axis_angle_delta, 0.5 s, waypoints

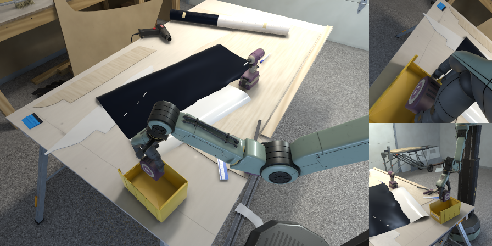R 706 262 212, -23 1 -97, 97 -10 -23, 56, tips 20 8 149, 20 114 152, 8 54 76, -14 51 67. Camera 357 564 892, 39 -56 -73, -82 -57 0

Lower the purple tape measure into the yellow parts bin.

position: -0.3 1.8 0.1; rotation: 0.40 -0.44 -0.80 1.9; gripper: 4.2; thumb: 0.1 2.3 -0.2; index: 0.1 -2.3 0.2; middle: 0.0 0.0 0.0; ring: 0.0 0.0 0.0
